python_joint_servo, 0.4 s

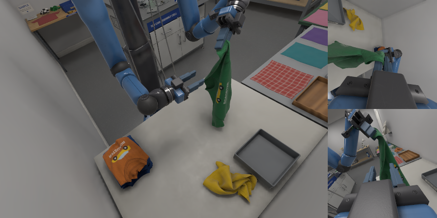R joints 8 -1 103 88 -92 -66, 451 -42 361, 11 99 -4, 97 -12 -20, 41. L joints 4 8 132 58 -105 23, 467 62 452, 29 -80 -53, -26 -60 76, 7. Torso joints 839. Base. Camera 790 -385 796, -56 28 -78, 61 78 -16
right.servo_j([0.136, -0.018, 1.800, 1.537, -1.602, -1.159])
right.gripper.move(0.041)
left.servo_j([0.075, 0.147, 2.298, 1.008, -1.830, 0.410])
left.gripper.move(0.007)
torso.move(0.839)
base.move(0.000, 0.000, 0.000)

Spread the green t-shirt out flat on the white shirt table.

right.servo_j([0.047, 0.040, 1.724, 1.542, -1.574, -1.037])
left.servo_j([0.076, 0.147, 2.299, 1.009, -1.830, 0.410])
left.gripper.move(0.008)
